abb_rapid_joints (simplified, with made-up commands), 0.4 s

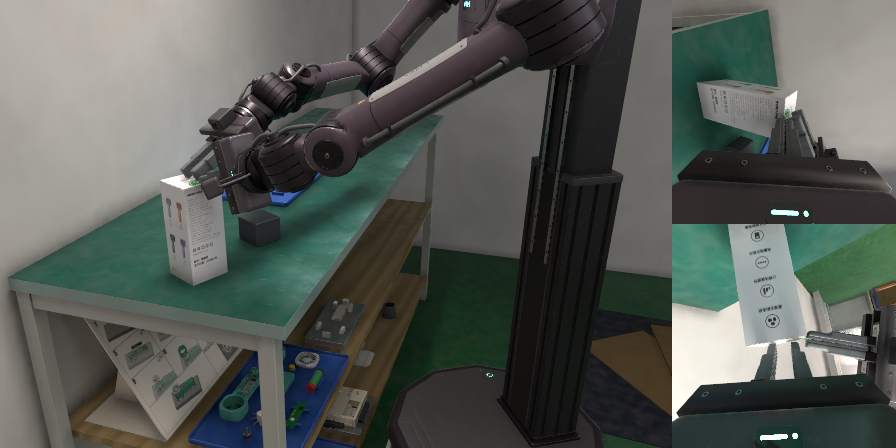R joints 37 12 -52 78 -13 -30 47, 661 95 187, 71 53 -47, -55 83 11, 20. L joints 68 51 -104 80 6 23 -19, 639 135 179, 52 -78 -35, 19 -29 94, 0. Torso joints 819. Base. Camera 635 1063 473, -20 -91 -38, -98 21 0
T_ROB_R: MoveAbsJ [36.6,11.9,-51.6,77.7,-12.9,-29.9,46.8], v10, fine, tool0;
T_ROB_R: g_MoveTo 20.0;
T_ROB_L: MoveAbsJ [68.4,51.1,-103.6,79.7,6.4,23.2,-18.6], v10, fine, tool0;
T_ROB_L: g_MoveTo 0.4;
Set_torso [818.7];
Set_base [0.0,0.0,0.0];

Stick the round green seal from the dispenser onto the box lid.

T_ROB_R: MoveAbsJ [37.6,12.3,-56.0,78.5,-7.2,-33.2,41.5], v50, fine, tool0;
T_ROB_L: MoveAbsJ [68.6,50.7,-103.6,79.1,6.1,24.0,-18.6], v10, fine, tool0;
T_ROB_L: g_MoveTo 13.4;
